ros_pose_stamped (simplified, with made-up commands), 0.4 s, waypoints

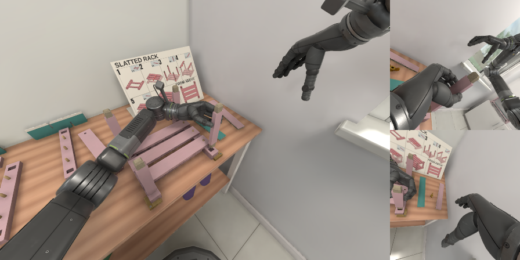R 466 -328 1088, 0 0 -100, 100 0 0, 96, tips 15 -12 123, 21 106 124, 4 106 125, -13 107 122, -28 104 102. L 492 -146 957, -86 -50 -1, -50 86 -6, 24, tips 15 -27 124, 21 -67 125, 4 -66 125, -13 -65 122, -28 -64 109. Base. Camera 165 -18 1262, 69 -14 -71, -17 -99 3
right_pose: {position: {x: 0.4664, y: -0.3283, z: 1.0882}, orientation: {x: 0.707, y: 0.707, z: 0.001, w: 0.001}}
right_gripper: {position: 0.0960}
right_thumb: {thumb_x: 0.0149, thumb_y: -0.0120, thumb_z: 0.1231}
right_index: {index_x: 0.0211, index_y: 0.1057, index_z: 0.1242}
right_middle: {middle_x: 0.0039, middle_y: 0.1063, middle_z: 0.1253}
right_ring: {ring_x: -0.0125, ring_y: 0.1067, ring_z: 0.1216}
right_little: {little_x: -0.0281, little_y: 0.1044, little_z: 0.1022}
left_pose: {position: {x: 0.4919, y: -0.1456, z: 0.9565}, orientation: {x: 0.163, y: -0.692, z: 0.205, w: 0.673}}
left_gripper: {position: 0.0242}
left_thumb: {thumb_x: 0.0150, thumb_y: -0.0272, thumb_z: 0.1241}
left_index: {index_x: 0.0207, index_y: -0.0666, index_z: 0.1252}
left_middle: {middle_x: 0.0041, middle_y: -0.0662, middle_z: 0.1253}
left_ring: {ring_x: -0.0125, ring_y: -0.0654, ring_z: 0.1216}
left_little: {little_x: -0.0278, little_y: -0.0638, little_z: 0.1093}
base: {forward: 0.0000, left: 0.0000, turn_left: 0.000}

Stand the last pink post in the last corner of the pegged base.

right_pose: {position: {x: 0.4667, y: -0.3282, z: 1.0879}, orientation: {x: 0.707, y: 0.707, z: 0.001, w: 0.001}}
left_pose: {position: {x: 0.4918, y: -0.1456, z: 0.9544}, orientation: {x: 0.162, y: -0.692, z: 0.206, w: 0.672}}
left_gripper: {position: 0.0094}
left_thumb: {thumb_x: 0.0150, thumb_y: -0.0481, thumb_z: 0.1181}
left_index: {index_x: 0.0202, index_y: -0.0552, index_z: 0.1218}
left_middle: {middle_x: 0.0047, middle_y: -0.0609, middle_z: 0.1238}
left_ring: {ring_x: -0.0122, ring_y: -0.0620, ring_z: 0.1206}
base: {forward: -0.0002, left: -0.0001, turn_left: 0.000}
